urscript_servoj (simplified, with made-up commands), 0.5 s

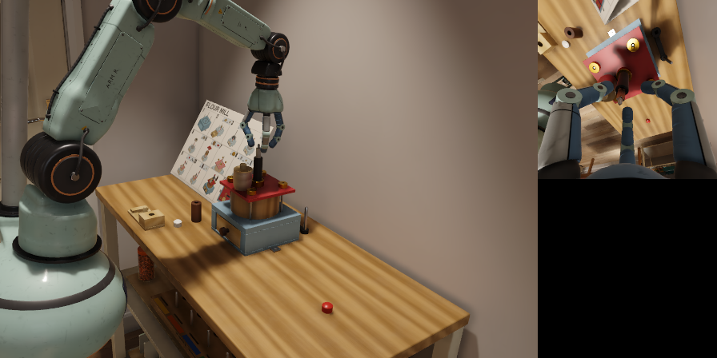R joints -8 19 89 -1 67 66, 494 68 267, -3 0 -100, 53 -85 -2, 45, tips 0 -31 147, 26 15 146, -26 15 147. Torso joints 283. Base. Camera -203 -941 641, 54 76 -36, 82 -57 5
servoj([-0.1359, 0.3302, 1.5460, -0.0115, 1.1651, 1.1539])
rq_move(174)
set_thumb([0.000, -0.031, 0.147])
set_index([0.026, 0.015, 0.146])
set_middle([-0.026, 0.015, 0.147])
set_torso([0.283])
set_base([0.000, 0.000, 0.0000])

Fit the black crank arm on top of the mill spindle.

servoj([-0.1659, 0.7473, 0.8496, -0.0206, 1.5443, 1.2239])
rq_move(172)
set_index([0.027, 0.016, 0.146])
set_middle([-0.027, 0.016, 0.147])
